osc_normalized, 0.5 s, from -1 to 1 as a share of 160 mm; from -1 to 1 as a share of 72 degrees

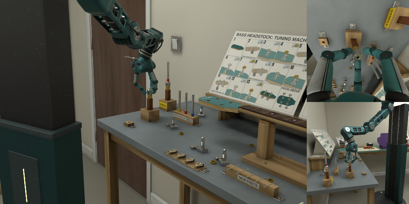R 608 87 981, 14 -16 -98, 64 -74 21, 32, tips 0 -24 152, 21 12 152, -21 12 153. Base. Camera -754 -760 1362, 82 50 -26, 52 -85 0

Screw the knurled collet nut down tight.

[-0.006, -0.010, -0.002, -0.001, 0.004, 0.776, 0.68, 0.000, 0.022, 0.000, -0.027, -0.010, 0.000, 0.034, -0.016, 0.000, 0.000, 0.000, 0.000]
